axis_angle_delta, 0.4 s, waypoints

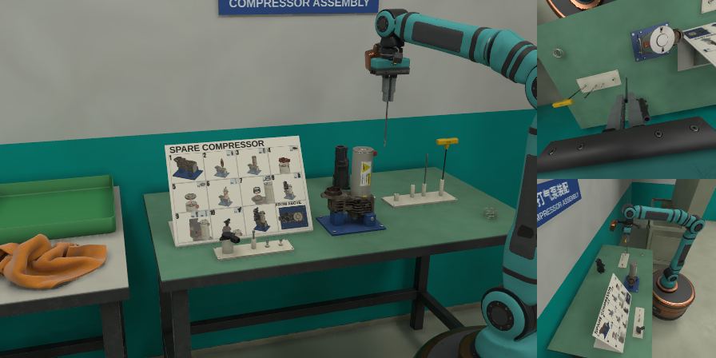R 577 67 1123, 1 -1 -100, 18 98 0, 7. Camera -814 1163 1444, 85 -42 -32, -44 -90 0

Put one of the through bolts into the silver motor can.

position: -2.7 11.0 4.9; rotation: 0.62 0.54 0.57 0.9; gripper: 0.0
